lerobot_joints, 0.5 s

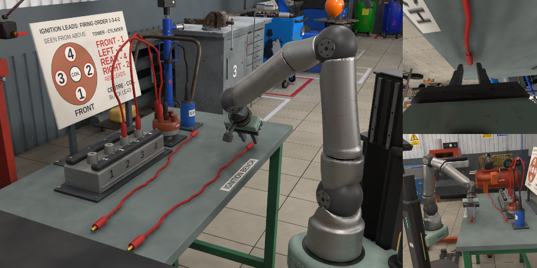R joints 91 3 21 125 -52 54 -71, 43 -420 856, -53 -36 -77, 56 -83 0, 31. Torso joints 292. Base. Camera 832 754 1397, -43 -83 -35, -89 46 0
{"j1.pos": 90.8, "j2.pos": 2.9, "j3.pos": 21.0, "j4.pos": 125.4, "j5.pos": -51.7, "j6.pos": 54.2, "j7.pos": -71.5, "grip.pos": 29, "t1.pos": 292.1, "forward.pos": 0.0, "left.pos": 0.0, "turn_left.pos": 0.0}

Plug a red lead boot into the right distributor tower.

{"j1.pos": 90.2, "j2.pos": 4.5, "j3.pos": 20.6, "j4.pos": 127.2, "j5.pos": -54.5, "j6.pos": 52.2, "j7.pos": -67.9, "grip.pos": 29, "t1.pos": 292.1, "forward.pos": -0.2, "left.pos": -0.1, "turn_left.pos": 0.0}
